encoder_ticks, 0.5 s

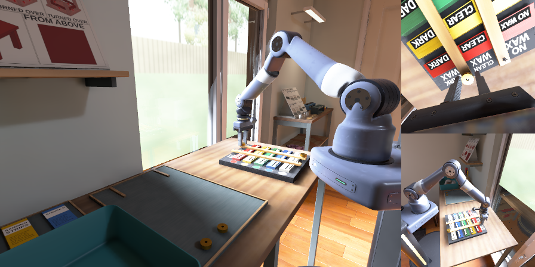R joints 66 64 66 0 51 167, 285 -505 60, 0 0 -100, 79 61 0, 33. Torso joints 577. Base. Camera 589 591 395, -7 -97 -24, -100 7 -1
2798,2773,2797,2046,2624,3946,33,577,0,0,2048

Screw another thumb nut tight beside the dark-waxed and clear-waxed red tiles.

2800,2772,2798,2051,2621,3375,33,577,0,0,2048
